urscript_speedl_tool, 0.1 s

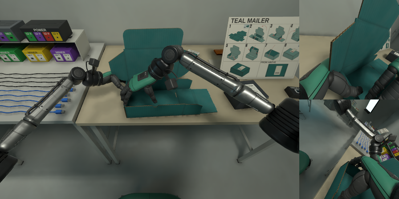R -37 405 331, -2 100 0, -100 -2 -6, 96, tips 15 -12 123, 21 105 124, 4 107 125, -13 107 122, -28 104 102. L -83 427 437, 76 62 -20, -26 0 -97, 75, tips 29 -5 125, 21 -95 125, 4 -94 125, -12 -89 121, -27 -90 108. Base. Head 0 42. Camera 1279, 0 77 64, 100 0 0

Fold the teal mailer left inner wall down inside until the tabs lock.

speedl(in_tool([0.001, -0.002, 0.028, 0.00, 0.00, 0.00]), a=5) # right
rq_move(0) # right
set_thumb([0.000, 0.000, 0.000]) # right
set_index([0.000, 0.000, 0.000]) # right
set_middle([0.000, 0.000, 0.000]) # right
set_ring([0.000, 0.000, 0.000]) # right
set_little([0.000, 0.000, 0.000]) # right
speedl(in_tool([0.000, 0.000, 0.000, 0.00, 0.00, 0.00]), a=5) # left
rq_move(50) # left
set_thumb([0.000, 0.000, 0.000]) # left
set_index([0.000, 0.000, 0.000]) # left
set_middle([0.000, 0.000, 0.000]) # left
set_ring([0.000, 0.000, 0.000]) # left
set_little([0.000, 0.000, 0.000]) # left
set_base([0.000, 0.000, 0.00])
set_head([0.00, 0.00])
